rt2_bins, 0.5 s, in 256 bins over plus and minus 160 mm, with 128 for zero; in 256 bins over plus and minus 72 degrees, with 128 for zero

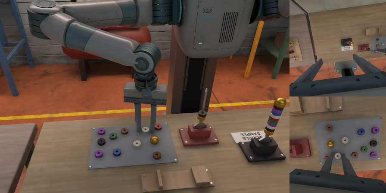R 443 -336 778, 0 0 -100, -25 -97 0, 34. L 534 111 1103, 0 0 -100, 0 -100 0, 128. Camera 1049 -417 1333, -81 10 -57, 13 99 0

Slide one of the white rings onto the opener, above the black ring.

0 128 128 128 128 128 128 215 128 128 128 128 128 128 0
